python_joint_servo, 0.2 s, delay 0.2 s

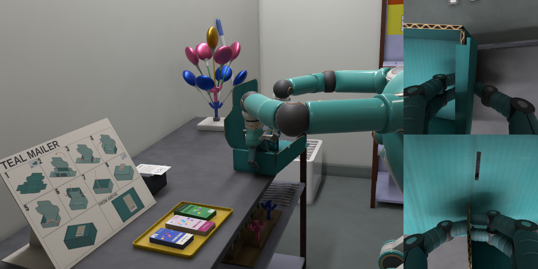R joints 100 55 -63 103 77 -88 -19, 551 -114 23, 18 4 -98, 5 100 5, 0, tips 0 -10 129, 12 5 130, -12 5 130. L joints 108 60 -74 94 97 -82 -40, 544 128 32, -3 -13 -99, 15 98 -13, 15, tips 0 10 141, 12 -21 145, -12 -22 144. Torso joints 367. Base. Camera 140 1588 593, 37 -89 -28, -93 -37 -6
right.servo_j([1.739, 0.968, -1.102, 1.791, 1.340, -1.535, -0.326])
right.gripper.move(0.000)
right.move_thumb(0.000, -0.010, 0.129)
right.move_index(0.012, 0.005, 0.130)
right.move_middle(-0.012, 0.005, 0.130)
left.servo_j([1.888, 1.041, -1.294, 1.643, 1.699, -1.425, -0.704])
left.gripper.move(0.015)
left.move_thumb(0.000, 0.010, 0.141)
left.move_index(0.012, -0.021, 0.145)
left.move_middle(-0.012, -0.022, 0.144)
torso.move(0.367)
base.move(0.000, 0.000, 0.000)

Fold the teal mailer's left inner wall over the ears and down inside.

right.servo_j([1.736, 0.964, -1.105, 1.783, 1.342, -1.533, -0.333])
right.move_thumb(0.000, 0.007, 0.120)
right.move_index(0.012, -0.012, 0.116)
right.move_middle(-0.012, -0.011, 0.117)
left.servo_j([1.853, 1.077, -1.261, 1.652, 1.732, -1.381, -0.742])
left.gripper.move(0.000)
left.move_thumb(0.000, -0.016, 0.128)
left.move_index(0.012, 0.000, 0.137)
left.move_middle(-0.012, 0.000, 0.137)
